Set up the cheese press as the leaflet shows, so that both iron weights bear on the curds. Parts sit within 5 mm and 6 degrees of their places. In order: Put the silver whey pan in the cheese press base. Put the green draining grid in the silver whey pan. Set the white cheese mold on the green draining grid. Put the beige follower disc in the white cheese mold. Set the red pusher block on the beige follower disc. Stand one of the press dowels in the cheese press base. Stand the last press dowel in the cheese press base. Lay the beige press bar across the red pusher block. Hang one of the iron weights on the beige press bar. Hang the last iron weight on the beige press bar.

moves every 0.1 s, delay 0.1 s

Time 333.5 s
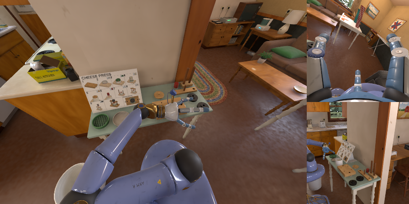C551 R549604314600507503504496400142t500418647i571541647m429541647e457591237

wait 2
R501501501498500501500
R502502501495499501500
R502504502492498502500
R503506503489498503500
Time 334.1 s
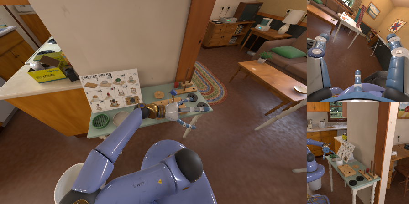C551 R550605315599509504505490401142t500418647i571541647m429541647e458588237

R504508505486497504500
R504509506483496505500
R504511507480495506500
R504514508477493507500e521461508
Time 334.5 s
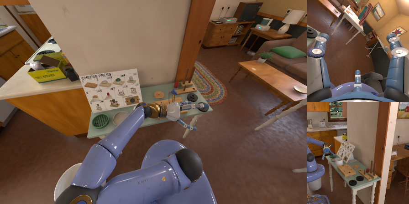C551 R551610317598518506512466407142t500418647i571541647m429541647e463577239

R503517508475492508500e526458510
R503519508473490509500e530458512
R501521510471488509500e534459514
R499522512471485510500e539459516
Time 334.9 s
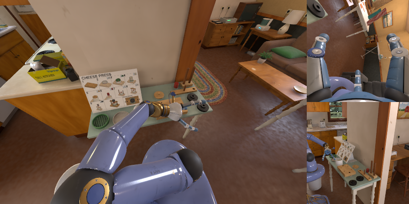C551 R552618321594533510530436430142t500418647i571541647m429541647e475560245

R494522518473480510500e546459516
R486518531480474511500e552461515
R470508554493465512500e559465511
R449491576510460515500e559472506
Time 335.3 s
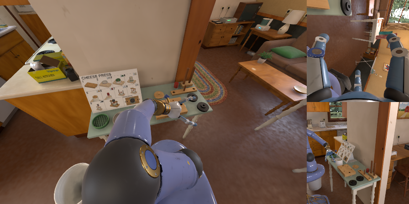C551 R547626332583550526556426464142t500418647i571541647m429541647e490547250

R430476581522460520500e551481502
R417467572525463525500e540488500
R408464557522464527500e533491502
R405466540516465528500e528494505
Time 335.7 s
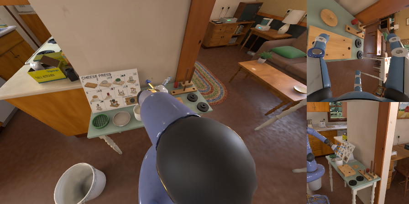C551 R510614368530553579591460492142t500418647i571541647m429541647e516537254

R406472523509466527500e524495509
R409480508502467524500e520497513
R416489495496468521500e516498517
R424497485491471516500e511499520
